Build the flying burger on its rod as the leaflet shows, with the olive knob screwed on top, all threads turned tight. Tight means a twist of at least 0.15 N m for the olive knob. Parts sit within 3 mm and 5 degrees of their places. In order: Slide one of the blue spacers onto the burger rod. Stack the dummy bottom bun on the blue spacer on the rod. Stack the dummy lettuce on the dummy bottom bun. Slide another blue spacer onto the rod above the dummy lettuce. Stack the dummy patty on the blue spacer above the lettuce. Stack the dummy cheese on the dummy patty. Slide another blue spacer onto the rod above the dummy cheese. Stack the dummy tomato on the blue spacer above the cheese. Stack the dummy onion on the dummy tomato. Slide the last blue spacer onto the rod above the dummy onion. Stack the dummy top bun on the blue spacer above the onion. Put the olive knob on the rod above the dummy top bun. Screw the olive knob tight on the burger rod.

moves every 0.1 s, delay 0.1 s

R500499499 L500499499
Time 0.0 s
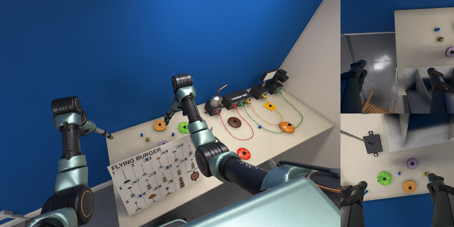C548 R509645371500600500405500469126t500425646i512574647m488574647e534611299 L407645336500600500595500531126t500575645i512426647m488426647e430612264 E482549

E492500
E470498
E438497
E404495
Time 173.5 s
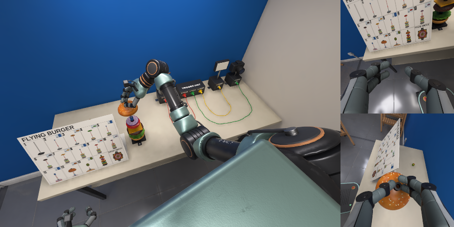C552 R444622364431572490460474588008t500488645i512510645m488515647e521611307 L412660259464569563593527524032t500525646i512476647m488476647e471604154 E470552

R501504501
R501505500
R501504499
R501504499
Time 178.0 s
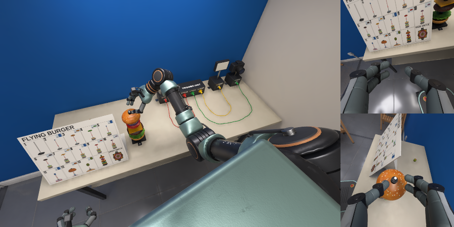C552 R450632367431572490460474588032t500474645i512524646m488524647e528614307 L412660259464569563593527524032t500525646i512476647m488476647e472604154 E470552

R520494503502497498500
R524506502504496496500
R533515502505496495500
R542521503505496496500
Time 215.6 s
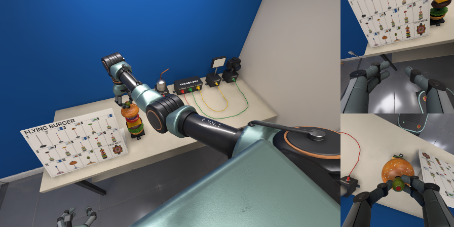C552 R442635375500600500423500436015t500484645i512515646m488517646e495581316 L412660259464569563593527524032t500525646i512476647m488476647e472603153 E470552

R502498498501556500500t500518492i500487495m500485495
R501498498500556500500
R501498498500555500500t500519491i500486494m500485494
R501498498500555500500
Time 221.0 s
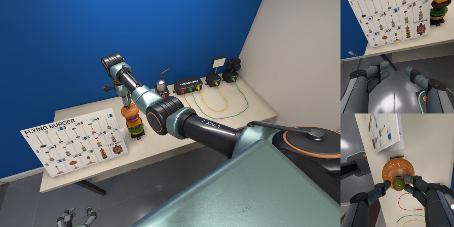C552 R441635374500600500466500594027t500478646i512522646m488522647e495583315 L412660259464569563593527524032t500525646i512476647m488476647e472604154 E470552

R502499500500447500500
R502499500500446500500
R502499500500446500500
R501499500500446500500
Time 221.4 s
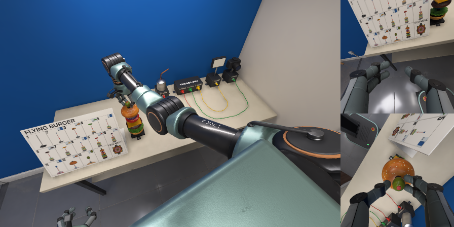C552 R442635374500600500409500542027t500478646i512522646m488522647e495582315 L412660259464569563593527524032t500525646i512476647m488476647e472604154 E470552

R501499500500446500500
R501498500500447500500
R501498500500446500500
R500499500500447500500
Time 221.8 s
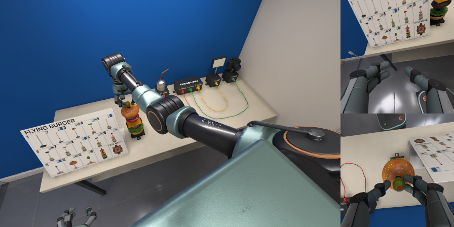C552 R442635375500600500411500455027t500478646i512522646m488522647e495582316 L412660259464569563593527524032t500525646i512476647m488476647e472604154 E470552

R500499500500446500500
R500499500500446500500
R501499499500446500500
R501499499500447500500
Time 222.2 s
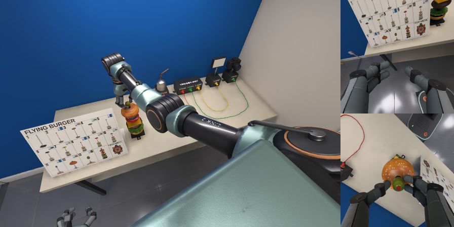C552 R441635375500600500461500408027t500478646i512522646m488522647e495581316 L412660259464569563593527524032t500525646i512476647m488476647e472604154 E470552

R500499498500450500500
R500498499500469500500
R501499499
hold
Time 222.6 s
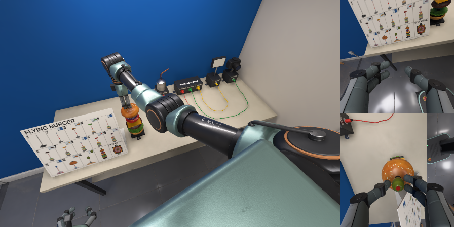C552 R441635375500600500526500403027t500478646i512522646m488522647e494580316 L412660259464569563593527524032t500525646i512476647m488476647e472604154 E470552

hold
hold
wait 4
R501500499t500505500i500496500m500495500
hold
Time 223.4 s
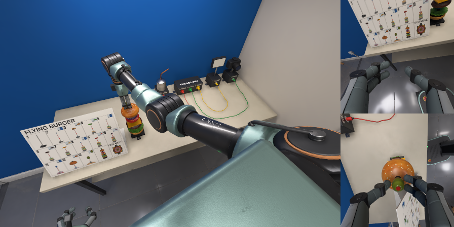C552 R441635375500600500527500404027t500478646i512522646m488522647e494581316 L412660259464569563593527524032t500525646i512476647m488476647e472604154 E470552

R501499499t500505500i500496500m500495500
Ri500496500m500499500
Rt500500499i500496501
Ri500495500
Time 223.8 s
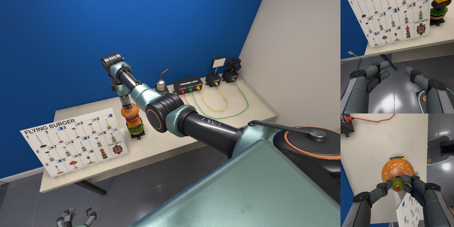C552 R441636375500600500527500404019t500482646i512517647m488519647e494581316 L412660259464569563593527524032t500525646i512476647m488476647e472604154 E470552

Rt500509497i500495498m500492498
Rt500518493i500490495m500486495
Ri500490495
R501498499
R501498499500511501500i500490496m500487495
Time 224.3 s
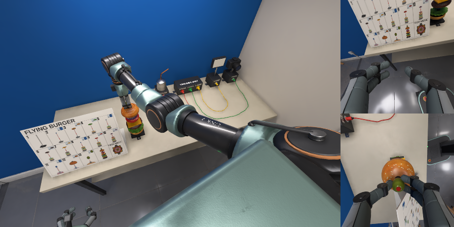C552 R441636375500600500527500404015t500484645i512515646m488517647e494580316 L412660259464569563593527524032t500525646i512476647m488476647e472603153 E470552

R502498499500531501500t500516494i500489496
R502498498500545500500m500486495
R502498498500549500500t500516493
R502498498500550500500t500517492i500488495
